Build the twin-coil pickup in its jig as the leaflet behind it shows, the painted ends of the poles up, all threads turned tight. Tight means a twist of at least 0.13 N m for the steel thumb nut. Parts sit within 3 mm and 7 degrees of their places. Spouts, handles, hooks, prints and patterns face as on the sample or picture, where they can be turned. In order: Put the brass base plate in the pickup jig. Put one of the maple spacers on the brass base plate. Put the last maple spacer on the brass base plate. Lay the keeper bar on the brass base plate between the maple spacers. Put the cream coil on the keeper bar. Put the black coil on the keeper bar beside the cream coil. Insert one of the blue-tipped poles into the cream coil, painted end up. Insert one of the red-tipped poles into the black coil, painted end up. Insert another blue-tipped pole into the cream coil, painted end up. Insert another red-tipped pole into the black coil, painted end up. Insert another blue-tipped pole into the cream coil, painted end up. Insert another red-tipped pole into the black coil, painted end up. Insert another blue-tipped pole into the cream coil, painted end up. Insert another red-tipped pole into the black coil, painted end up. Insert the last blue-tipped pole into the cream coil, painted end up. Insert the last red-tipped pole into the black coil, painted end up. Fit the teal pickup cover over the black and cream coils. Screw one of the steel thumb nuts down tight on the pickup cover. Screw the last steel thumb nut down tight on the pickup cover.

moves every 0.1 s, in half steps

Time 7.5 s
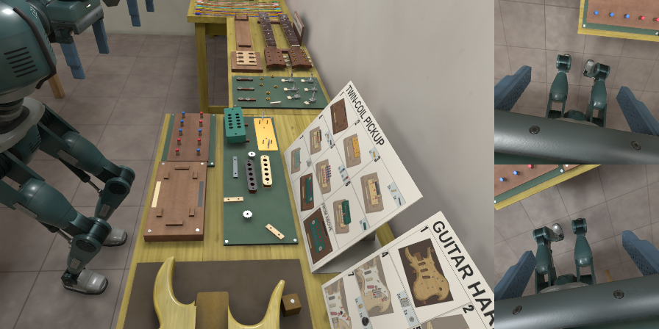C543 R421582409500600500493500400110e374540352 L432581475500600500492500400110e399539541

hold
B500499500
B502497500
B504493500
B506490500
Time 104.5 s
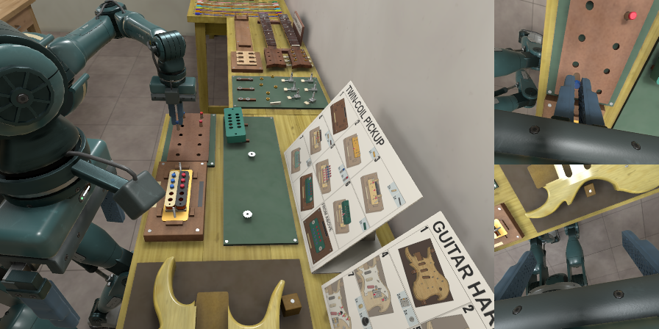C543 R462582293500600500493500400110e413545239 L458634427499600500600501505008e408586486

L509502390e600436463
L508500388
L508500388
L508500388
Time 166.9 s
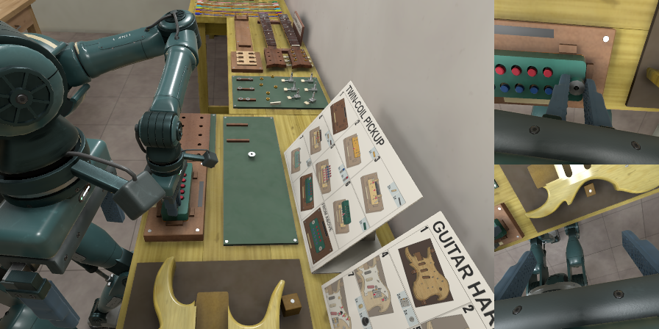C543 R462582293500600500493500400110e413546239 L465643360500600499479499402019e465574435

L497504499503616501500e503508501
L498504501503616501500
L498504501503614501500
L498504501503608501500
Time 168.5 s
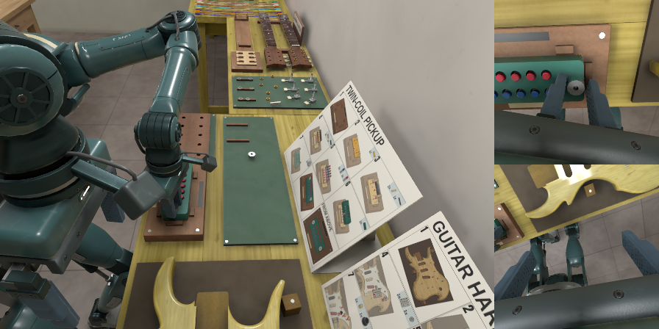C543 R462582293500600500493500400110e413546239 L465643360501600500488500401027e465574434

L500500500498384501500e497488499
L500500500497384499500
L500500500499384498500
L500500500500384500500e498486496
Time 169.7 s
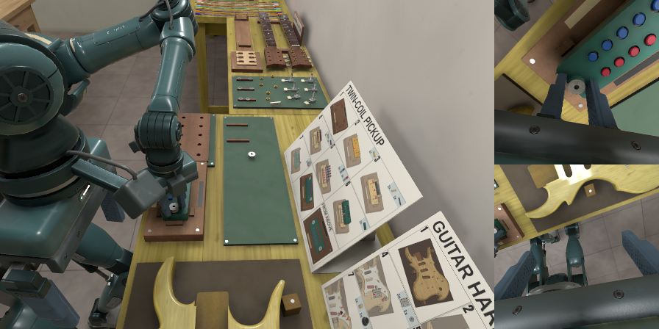C543 R462582293500600500493500400110e413545239 L465643360500600500570500571027e463565432

L500500500500384500500
L500500500497386499500e494482492
L500500500497386499500
L500498500500384500500
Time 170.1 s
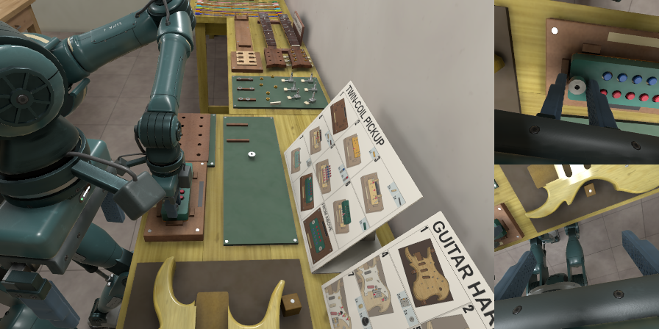C543 R462582293500600501493500400110e413546239 L465643360501600499495501600027e462562431

L500500500500386500500e494478492
L500500500498386501500
L500500500497386499500
L500500500500384500500e492474486
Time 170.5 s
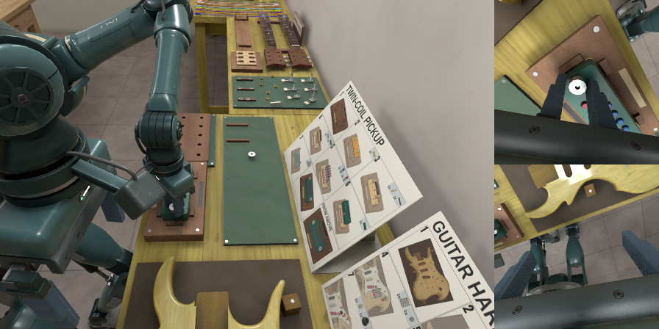C543 R462582293500600500493500400110e413546239 L465643360501600499423501564027e461558429

L500500500500392500500
L502498499500430500500
L500500500500472500500
hold
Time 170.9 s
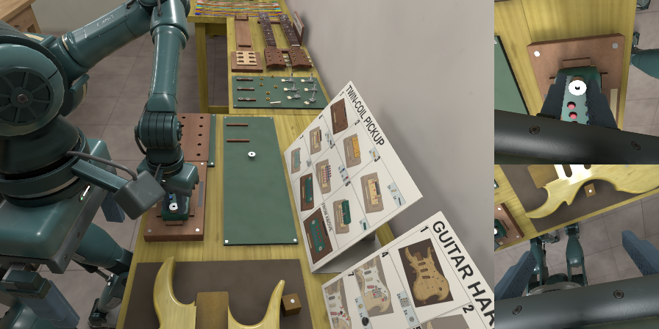C543 R462582293500600500493500400110e413546239 L465643360500600500404500528027e460554427

hold
L500500500500546500487
L500500500500592500500
L500500500500614500500
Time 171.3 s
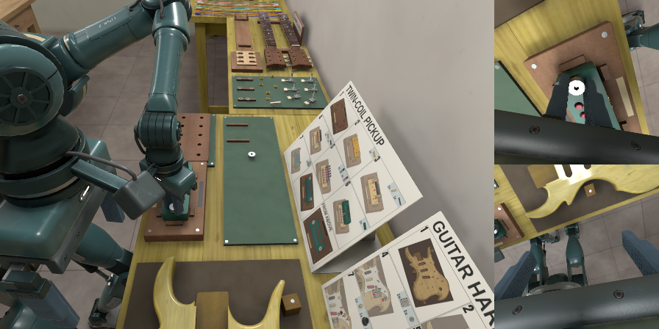C543 R462582293500600500493500400110e413546239 L465643360500600500423500564019e460556429

L502500499500614500500
L502500499502616499500e506518508
L502500499502616499494
L502500499503614501500
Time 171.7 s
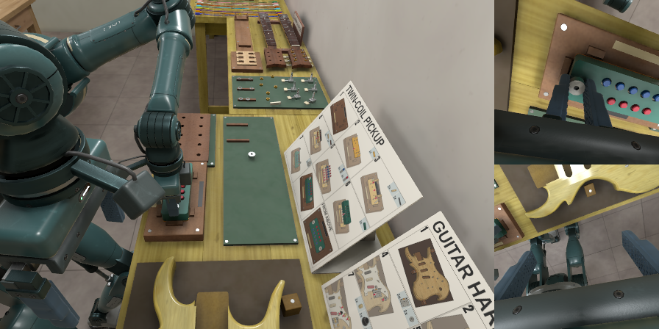C543 R462582293500600500493500400110e413546239 L465643360501600499485501599019e462561431

L502500499503614501500
L502500499503616501500e505514502
L502500499502616499500
L502500499502614499500
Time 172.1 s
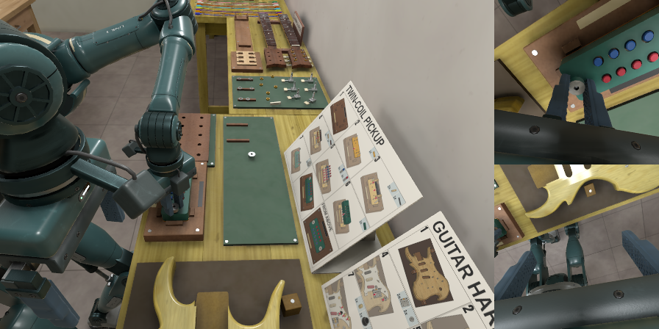C543 R462582294500600500493500400110e413545239 L465643360500600499562500578019e463565432

L501500497502614499500
L501500497502616499500
L501500497502616499500e504510498
L501500497502614499500
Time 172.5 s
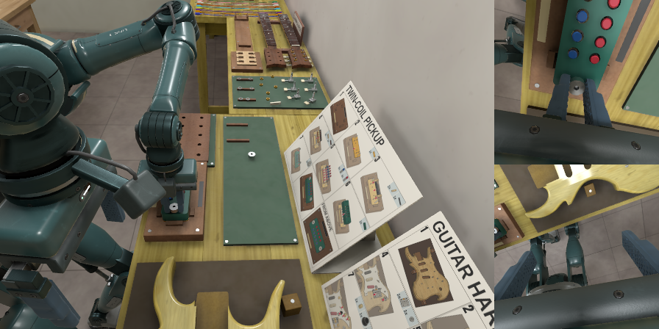C543 R462582294500600500493500400110e413545239 L465643360500600499600500497019e464568433

L501500497502616499500
L501500497502616499500
L501500497502616499500e503510497
L501500497503614501500
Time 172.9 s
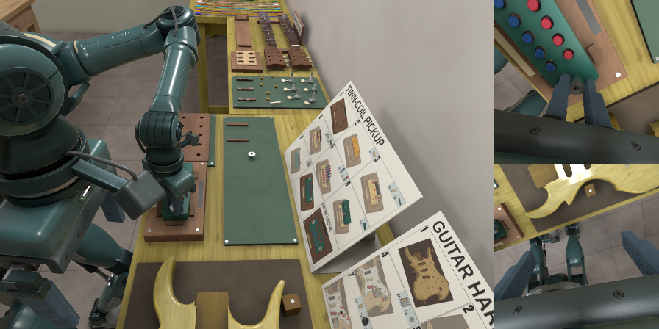C543 R462582293500600500493500400110e413545239 L465643360501600499566499425019e464571434

L499500498503616501500
L499500498503614501500
L499500498503616501500e503510501
L499500498503616501500
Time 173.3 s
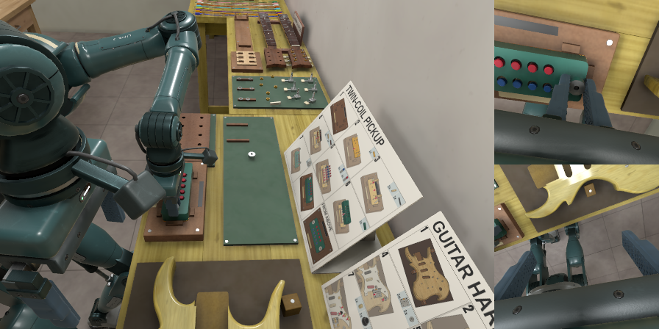C543 R462582294500600500493500400110e413546239 L465643360501600499489499401019e465574435

L499500498503614501500e502504499
L499500498503614501500
L499500498503616501500
L499500498503616501500
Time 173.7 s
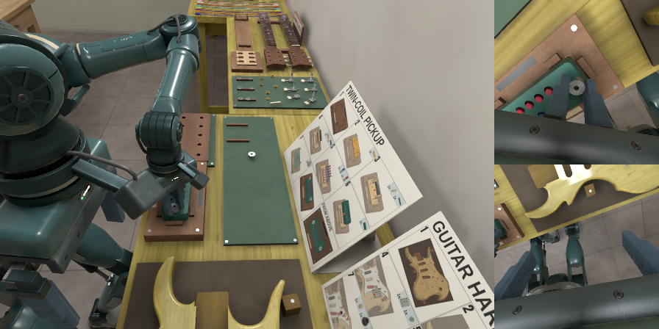C543 R462582293500600500493500400110e413546239 L465643360500600499420500440019e465576435

L499500498502608499500e502506499
L500500500502570499500
hold
hold
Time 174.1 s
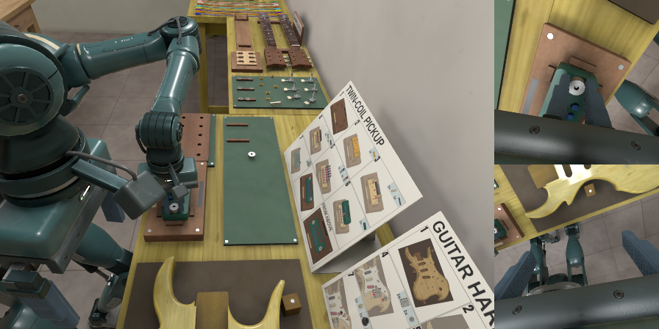C543 R462582293500600500493500400110e413545239 L465643360500600499403500477019e465577435

hold
L500500500502458499510
L500500500500416500509e498486496
L500500500500398500500
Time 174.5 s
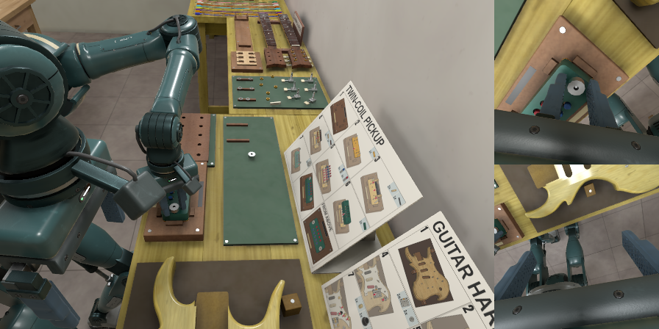C543 R462582293500600500493500400110e413546239 L465643360500600499418500443028e465576435

L500500500500396500500
L500500500499394498500
L500500500499394498500
L500500500500396500500e498488496
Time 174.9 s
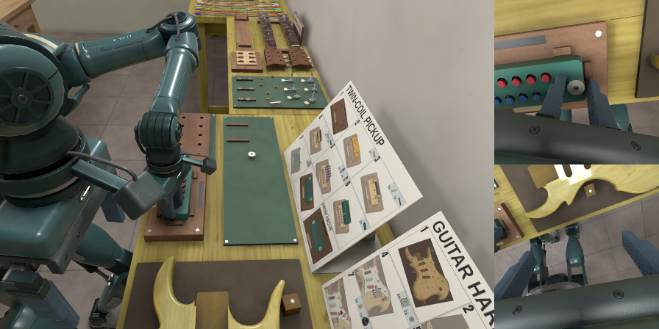C543 R462582293500600500493500400110e413546239 L465643360501600500470500405028e465575434

L500500500500396500500
L502498499500396500500
L500498500497402499500
L500500500497438499500
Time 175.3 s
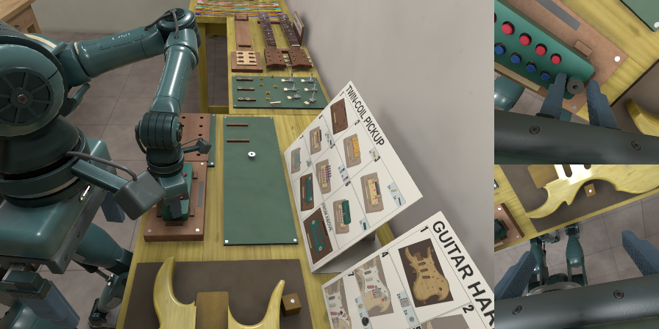C543 R462582293500600501493501400110e413546239 L465643360500600500542500409028e465573434

L500502500500476500500
hold
L500500500
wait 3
L500498500
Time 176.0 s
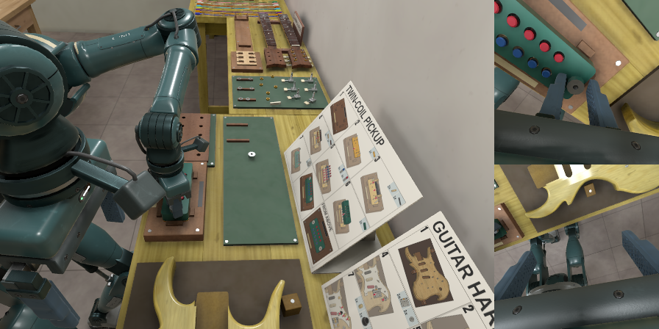C543 R462582293500600500493500400110e413546239 L465643360500600500551500414028e465572434

hold
hold
hold
L500500500500534500486e500498500
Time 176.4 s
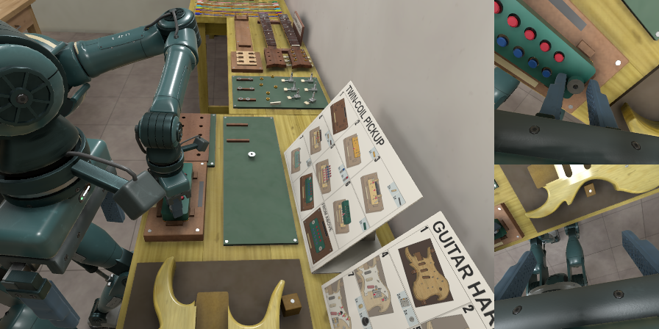C543 R462582293500600500493500400110e413546239 L465643360500600500550500413028e465572434

L500502500500568500500
L500502500500584500500
L502504499500578500500
L502504499500550500500
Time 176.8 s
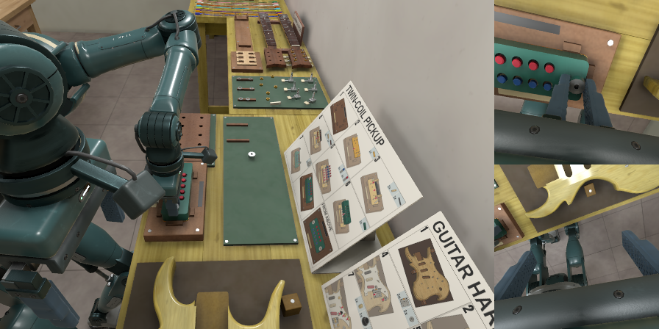C543 R462582293500600500493500400110e413545239 L465643360500600500497500400019e465574434

L502504499500520500494
L502504499500504500500
hold
hold
L502504499500546500500
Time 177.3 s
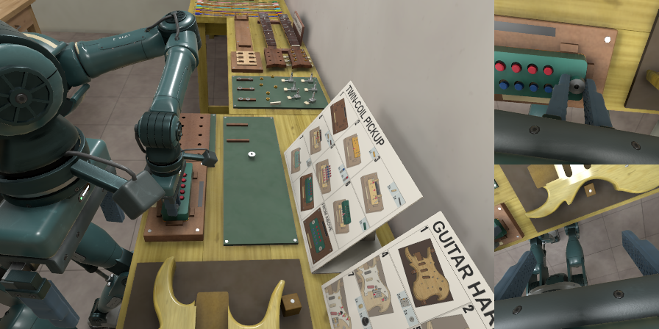C543 R462582293500600500493500400110e413545239 L465643360500600500493500400019e465574434

L502504499500584500500e500504500
L502504499500568500500
L502504499500528500500
hold
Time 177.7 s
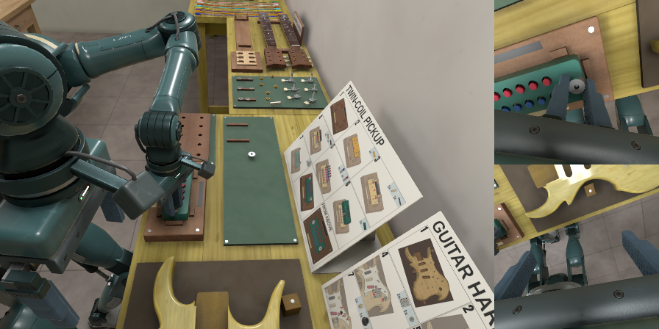C543 R462582293500600500493500400110e413546239 L465643360500600499454500411019e465574435

hold
L502504499502546499500
L502504499503584501500
L502504499503568501500
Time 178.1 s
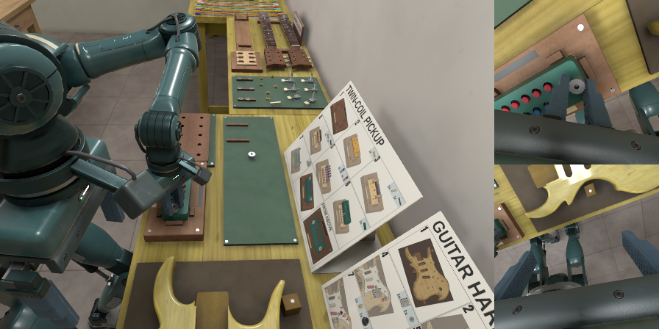C543 R462582294500600500493500400110e413546239 L465643360501600499436500423019e465576435

hold
hold
hold
L502504499500546500500
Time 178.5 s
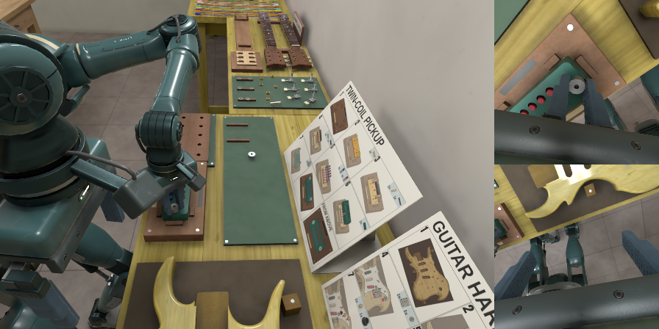C543 R462582294500600500493500400110e413546239 L465643360500600500421500438019e465576435

L503504501500586500500e500502500
L503504501500568500500
L502504499500528500500
hold
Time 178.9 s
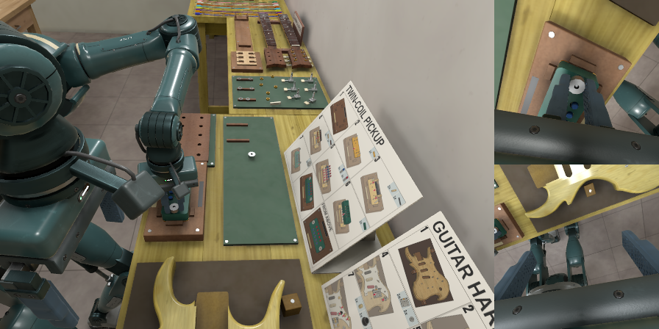C543 R462582293500600500493500400110e413546239 L465643360500600500403500476019e465576435

hold
L502504499500460500510
L502502499500422500508
L500502500499406498500
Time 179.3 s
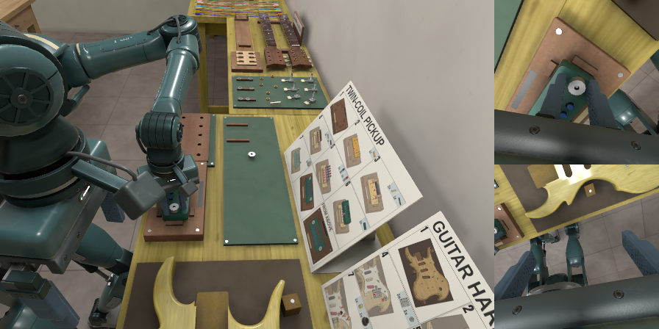C543 R462582293500600500493500400110e413546239 L465643360500600500409500459028e465576435

L500500500499406498500
L500500500500406500500
L500500500498406501500e498490496
L500500500497406499500
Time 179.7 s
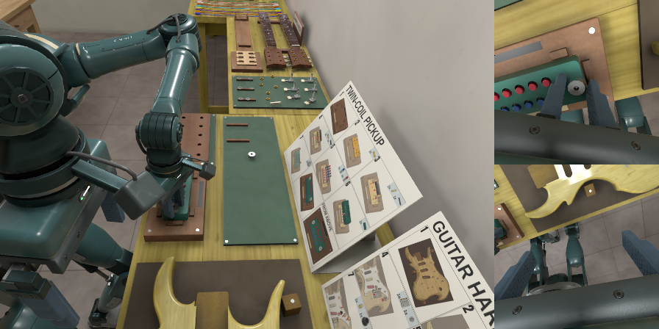C543 R462582293500600500493500400110e413546239 L465643360500600500455500411027e465575434

L500498500499406498500
L500500500500404500500e498488496
L500500500500410500500
L500500500500442500500
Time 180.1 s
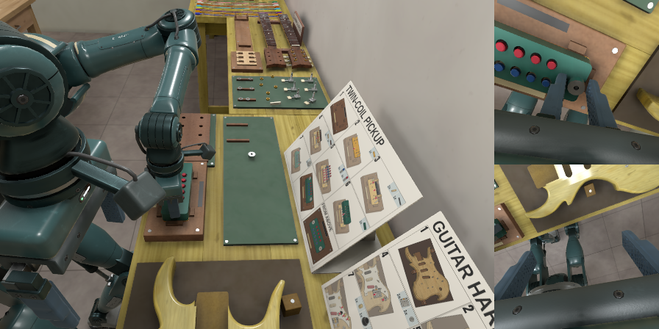C543 R462582293500600500493500400110e413546239 L465643360500600500528500404027e465573434

hold
L500500500
hold
L500500500498504501487
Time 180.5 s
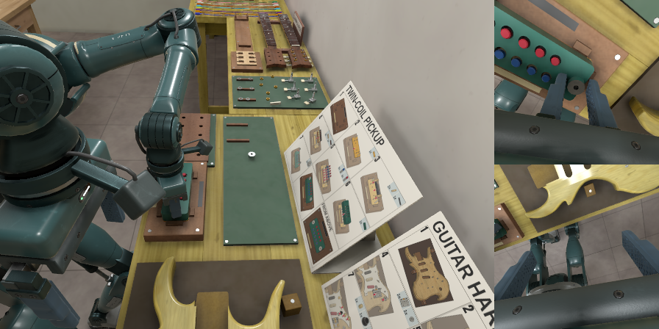C543 R462582293500600500493500400110e413546239 L465643360500600500537500407027e465572434

L500500500500524500500
L500500500500546500500
L500500500500558500500
L500502500500556500500
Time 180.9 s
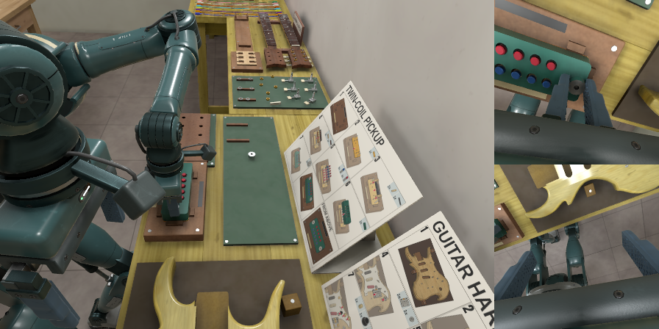C543 R462582293500600500493500400110e413546239 L465643360500600500511500401020e465574434

L500502500500536500493
L500502500500514500504
hold
hold
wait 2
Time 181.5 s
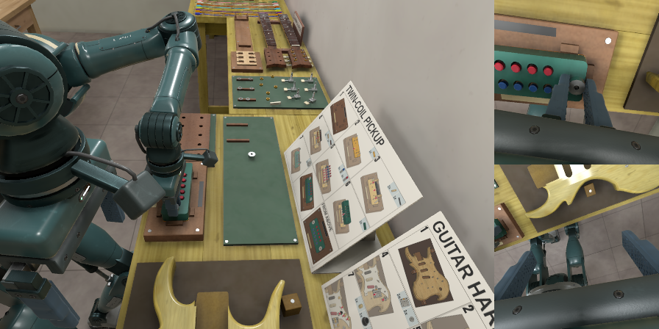C543 R462582293500600500493500400110e413546239 L465643360500600500494500400020e465574435

L500502500500544500500e500500500
L500502500500584500500
L500502500500568500500
L500502500500528500500
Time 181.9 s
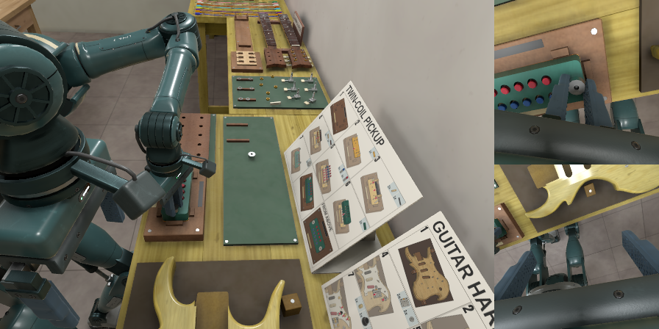C543 R462582293500600500493500400110e413546239 L465643360500600499457500410020e465575435

hold
hold
L500502500503548501500
L500502500503586501500
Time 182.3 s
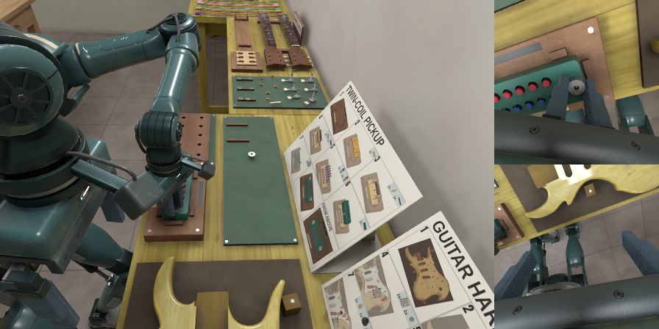C543 R462582293500600500493500400110e413546239 L465643360500600499453500412020e465576435

L500502500500568500500e500502500
L500502500500528500500
hold
hold
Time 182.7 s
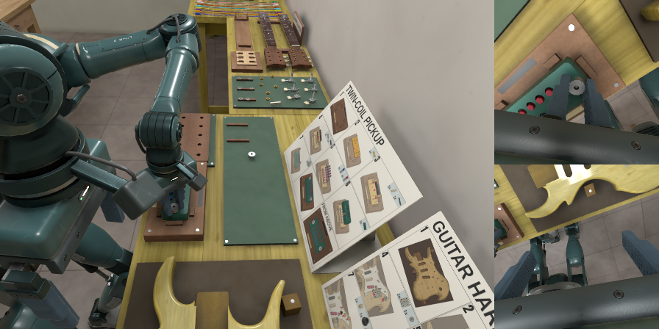C543 R462582293500600500493500400110e413546239 L465643360500600500423500436019e465576435

L500502500500548500500
L500502500502588499500
L501502502502572499500
L503502501502532499500
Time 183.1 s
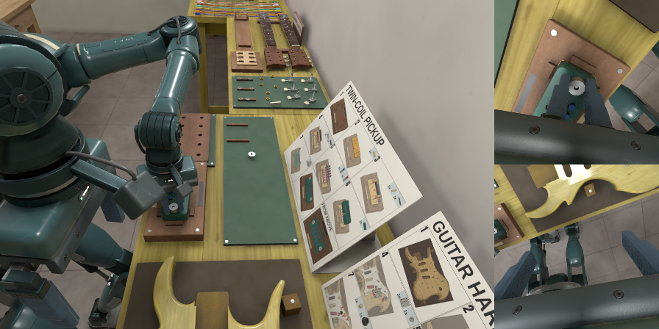C543 R462582293500600500493500400110e413546239 L465643360500600500406500467019e465577435

hold
hold
L503500501500464500510
L503500501499426498508e498490501
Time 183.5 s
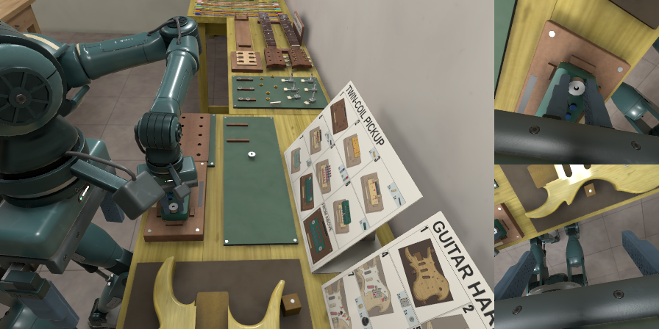C543 R462582293500600500493500400110e413546239 L465643360500600500406500465019e465577435

L500500500499406498500
L498500501500406500500
L498500501500404500500
L500500500499404498500e498486496
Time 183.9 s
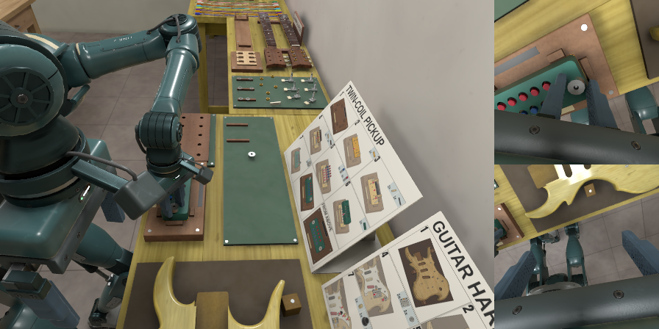C543 R462582293500600500493500400110e413546239 L465643360500600500449500414027e465576435

L500500500499404498500
L500500500498406501500
L498500501498406501500
L500500500500410500500
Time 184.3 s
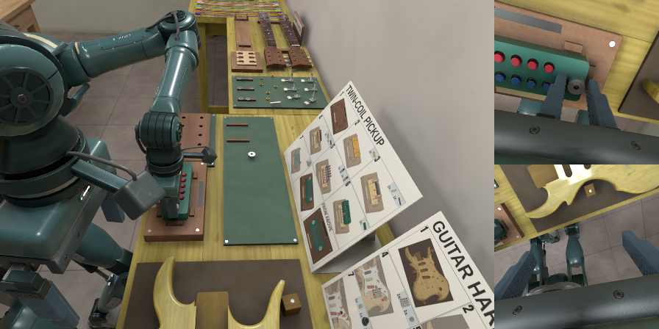C543 R462582293500600500493500400110e413545239 L465643360500600500514500401027e465574435

L500500500500442500500e498488496
hold
hold
hold
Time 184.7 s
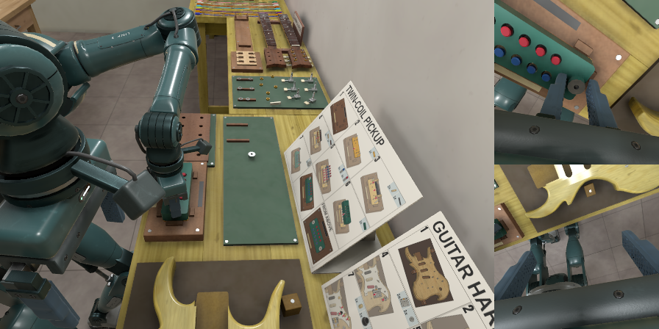C543 R462582293500600500493500400110e413545239 L465643360500600500539500408027e464572434

L500500500500524500486
L500500500500548500500
L500500500500560500500
L500500500500556500500
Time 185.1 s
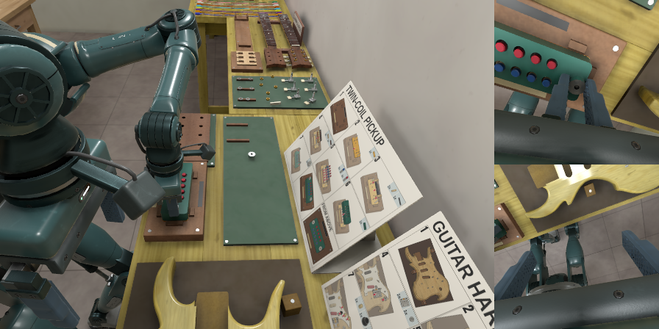C543 R462582293500600500493500400110e413545239 L465643360500600500519500402020e465573434

L500500500500536500500
L500500500500516500500
hold
hold
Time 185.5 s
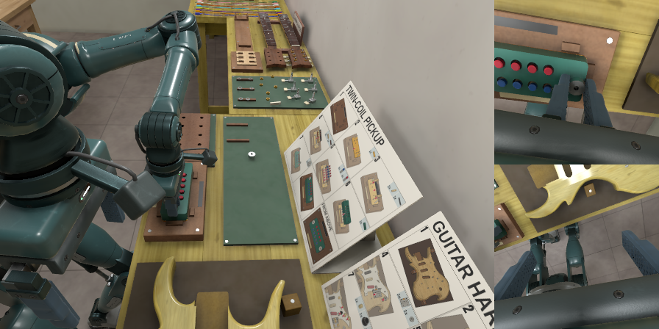C543 R462582293500600500493500400110e413545239 L465643360500600499497499400019e465574435

L500500500502546499500
L500500500502586499500
L498500501500570500500
L498500501
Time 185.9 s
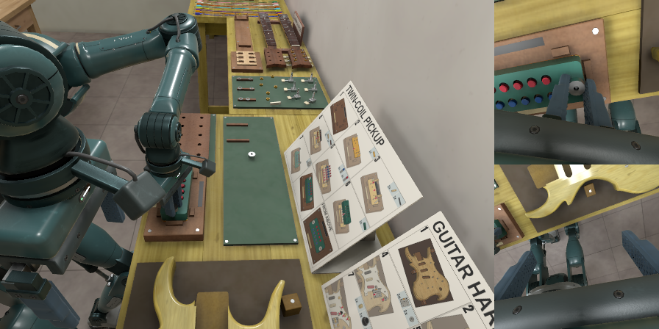C543 R462582293500600501493501400110e413545239 L465643360501600500463500407019e465575435

hold
hold
L498500501503550501500e500496496
L498500501503588501500
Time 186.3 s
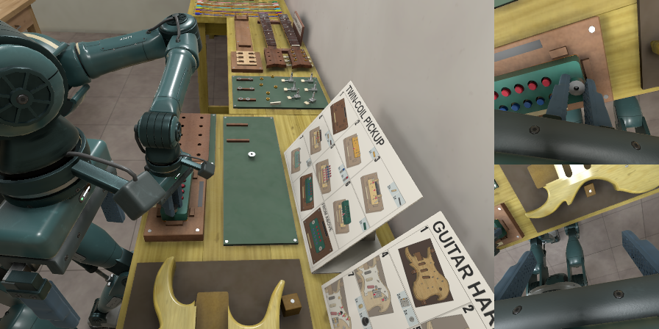C543 R462582293500600500493500400110e413546239 L465643360500600499448500415019e465575435

L498500501503572501500
L500500500500532500500
hold
hold
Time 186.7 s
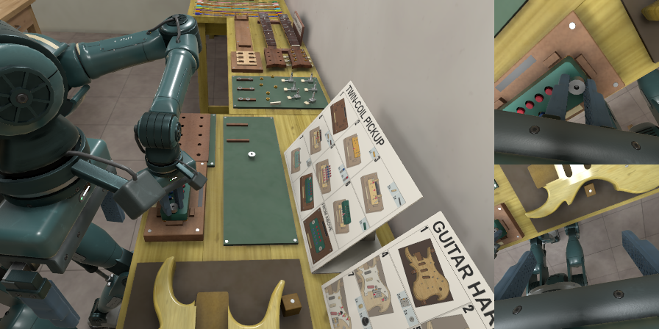C543 R462582293500600500493500400110e413546239 L465643360500600500425500434020e465576435

hold
hold
L501502497
hold
hold
L501502497500504500511
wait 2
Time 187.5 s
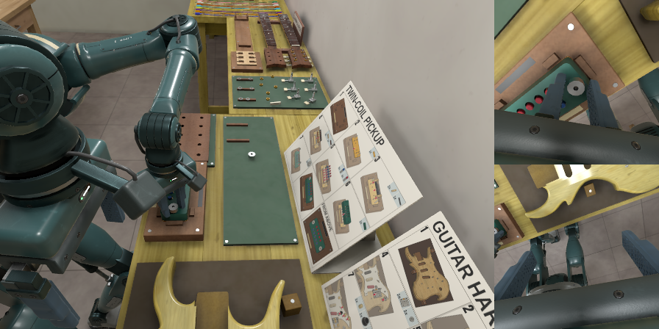C543 R462582293500600500493500400110e413546239 L465643360500600500424500435031e465576434

hold
L501488502
L500466500
L513458518500482500500
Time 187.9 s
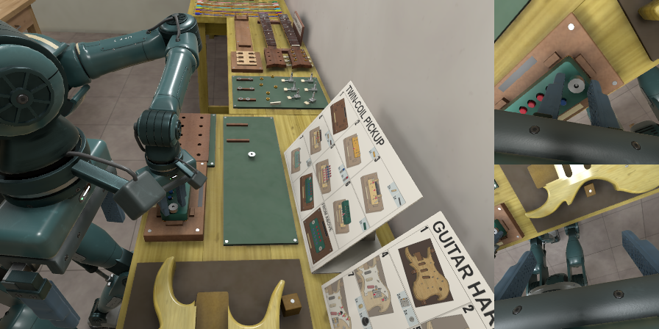C543 R462582293500600500493500400110e413546239 L465641360500600500424500435031e465575435

L536468550500452500500
L552484571500428500500e471488562
L556494575500416500500
L552498571499414498500
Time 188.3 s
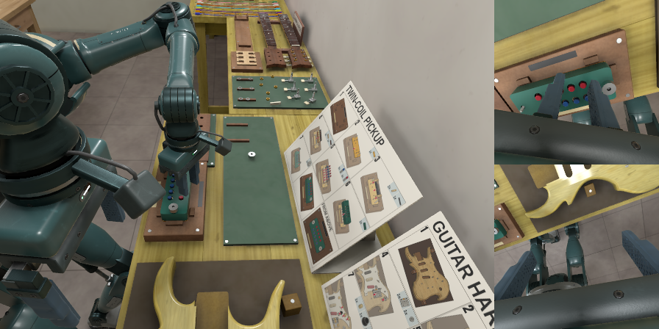C543 R462582294500600500493500400110e413545239 L474636372500600500459500409031e460572446

L548500566500414500500
L546500562500414500500
L545500561500414500500e477498532
L544500559502416499500e478496530
